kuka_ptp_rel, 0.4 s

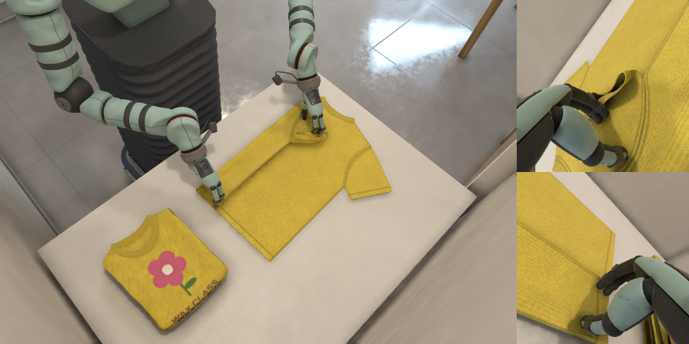R joints 10 11 -26 95 7 -78 68, 451 -155 18, 6 -1 -100, 98 -21 6, 39, tips 12 13 104, 18 65 105, 3 65 105. L joints 24 40 -47 91 32 -52 54, 475 193 16, 6 -2 -100, -96 27 -6, 44, tips 13 -9 104, 18 -65 105, 3 -65 105. Torso joints 340. Base. Camera 861 -428 996, -33 36 -87, 69 73 4

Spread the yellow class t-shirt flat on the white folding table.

R: PTP_REL {A1 0.85, A2 0.03, A3 0.35, A4 -1.15, A5 0.48, A6 0.32, A7 -0.35}
R: GRIP(49.5)
R: SET_thumb({thumb_x 0.0, thumb_y -4.4, thumb_z 0.0})
R: SET_index({index_x 0.0, index_y 5.0, index_z 0.0})
R: SET_middle({middle_x -0.1, middle_y 4.5, middle_z 0.0})
L: PTP_REL {A1 0.96, A2 -0.38, A3 -0.24, A4 -1.14, A5 0.96, A6 -0.02, A7 -0.50}
L: GRIP(61.0)
L: SET_thumb({thumb_x 0.1, thumb_y 6.3, thumb_z -0.5})
L: SET_index({index_x 0.0, index_y -5.9, index_z 0.0})
L: SET_middle({middle_x 0.0, middle_y -6.5, middle_z 0.0})
